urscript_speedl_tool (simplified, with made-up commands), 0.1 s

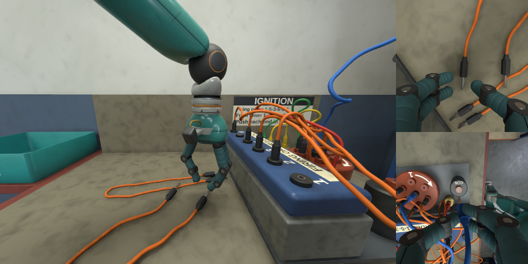R 351 -36 202, -11 99 -7, 4 -6 -100, 3, tips 0 -11 145, 12 9 147, -12 10 147. L 15 172 267, -1 100 -1, -89 -1 46, 24, tips 0 21 145, 12 -20 147, -12 -20 147. Base. Head -4 13. Camera 1072, 0 23 97, 100 0 0

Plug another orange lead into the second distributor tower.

right: speedl(in_tool([-0.001, -0.020, 0.166, -0.23, -0.46, -0.05]), a=5)
right: rq_move(255)
right: set_thumb([0.000, 0.000, 0.000])
right: set_index([0.000, 0.000, 0.000])
right: set_middle([0.000, 0.000, 0.000])
left: speedl(in_tool([0.000, 0.007, 0.122, 0.00, 0.00, 0.00]), a=5)
left: rq_move(207)
left: set_thumb([0.000, 0.000, 0.000])
left: set_index([0.000, 0.000, 0.000])
left: set_middle([0.000, 0.000, 0.000])
set_base([0.000, 0.000, 0.00])
set_head([0.00, 0.00])
